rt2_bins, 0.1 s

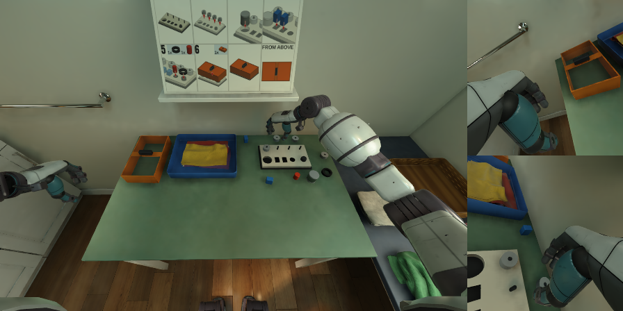R 789 -227 79, 7 -6 -100, 66 75 0, 52, tips 21 22 154, 30 94 155, 5 95 155. L 440 548 161, -1 0 -100, -97 -26 1, 56, tips 22 -19 154, 30 -96 155, 6 -96 155. Base. Head 0 52. Camera 170 0 693, 61 0 -79, 0 -100 0

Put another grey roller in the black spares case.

0 133 126 126 128 127 141 144 128 128 128 128 128 128 128 128 128 128 128 128 128 128 128 134 128 128 128 128 128 128 128 128 128 128 128 128 128 128
